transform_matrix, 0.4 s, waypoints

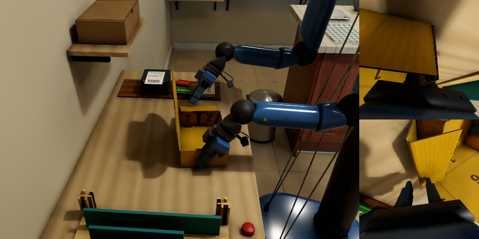R 558 -165 84, 60 31 -74, 10 88 46, 35. L 586 122 28, 55 -4 -84, 11 99 2, 14. Base. Camera 771 907 755, -12 -81 -57, -99 15 0
right matrix: -0.792 0.100 0.602 0.558 0.349 0.884 0.312 -0.165 -0.501 0.457 -0.735 0.084; gripper: 0.035
left matrix: -0.831 0.110 0.545 0.586 0.104 0.994 -0.042 0.122 -0.546 0.022 -0.837 0.028; gripper: 0.014
base: 0.000 0.000 0.000

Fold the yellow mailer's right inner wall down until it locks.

right matrix: -0.792 0.102 0.602 0.564 0.345 0.888 0.303 -0.125 -0.504 0.448 -0.738 0.085; gripper: 0.042
left matrix: -0.826 0.106 0.553 0.587 0.104 0.994 -0.035 0.124 -0.554 0.029 -0.832 0.021; gripper: 0.012
